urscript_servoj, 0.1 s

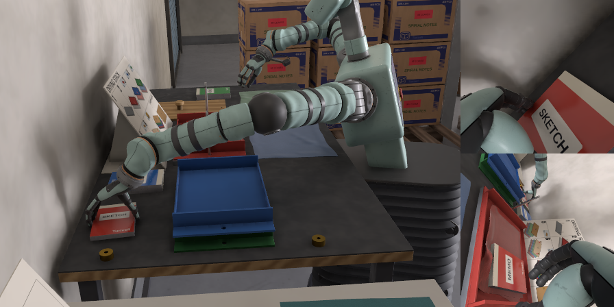R joints 87 98 -62 131 111 -34 -12, 490 -174 970, 40 15 -91, 29 92 28, 30, tips 12 18 104, 18 61 105, 3 61 105. L joints 93 87 -100 64 107 -41 37, 625 589 832, 0 0 -100, -91 -41 0, 81, tips 13 16 100, 18 -93 102, 3 -92 104. Torso joints 139. Base. Camera 39 1508 1444, 27 -88 -39, -96 -28 -3
servoj([1.5110, 1.7082, -1.0818, 2.2847, 1.9334, -0.5973, -0.2104]) # right
rq_move(161) # right
set_thumb([0.012, 0.018, 0.104]) # right
set_index([0.018, 0.061, 0.105]) # right
set_middle([0.003, 0.061, 0.105]) # right
servoj([1.6183, 1.5236, -1.7470, 1.1249, 1.8680, -0.7141, 0.6524]) # left
rq_move(0) # left
set_thumb([0.013, 0.016, 0.100]) # left
set_index([0.018, -0.093, 0.102]) # left
set_middle([0.003, -0.092, 0.104]) # left
set_torso([0.139])
set_base([0.000, 0.000, 0.0000])

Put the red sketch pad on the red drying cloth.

servoj([1.5105, 1.7102, -1.0817, 2.2866, 1.9332, -0.5960, -0.2108]) # right
rq_move(160) # right
set_index([0.018, 0.060, 0.105]) # right
set_middle([0.004, 0.061, 0.105]) # right
servoj([1.6340, 1.5336, -1.7367, 1.1259, 1.8816, -0.7478, 0.6485]) # left
set_thumb([0.013, -0.001, 0.104]) # left
set_index([0.017, -0.076, 0.107]) # left
set_middle([0.003, -0.087, 0.105]) # left
set_base([0.000, 0.000, -0.0002])
